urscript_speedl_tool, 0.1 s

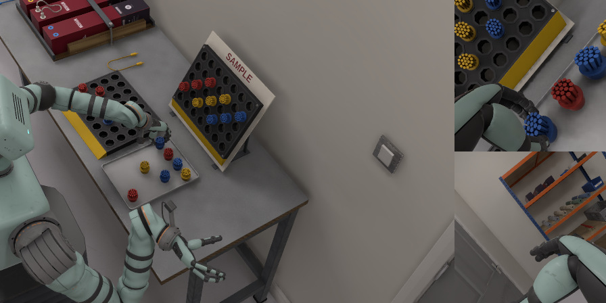R 117 1258 691, 99 8 7, 7 0 -100, 81, tips 13 -10 103, 18 89 104, 3 90 105. L -66 1652 1360, 3 100 2, -87 4 -49, 27, tips 13 -20 104, 20 -59 105, 6 -58 105. Base. Camera 2491, 8 78 63, 99 -11 0

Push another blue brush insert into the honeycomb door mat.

speedl(in_tool([0.000, 0.000, 0.000, 0.00, 0.00, 0.00]), a=5) # right
rq_move(0) # right
set_thumb([0.000, 0.000, 0.000]) # right
set_index([0.000, 0.000, 0.000]) # right
set_middle([0.000, 0.000, 0.000]) # right
speedl(in_tool([0.000, 0.000, 0.000, 0.00, 0.00, 0.00]), a=5) # left
rq_move(175) # left
set_thumb([0.001, 0.018, 0.006]) # left
set_index([0.000, 0.011, 0.000]) # left
set_middle([0.000, -0.021, 0.002]) # left
set_base([0.000, 0.000, 0.00])
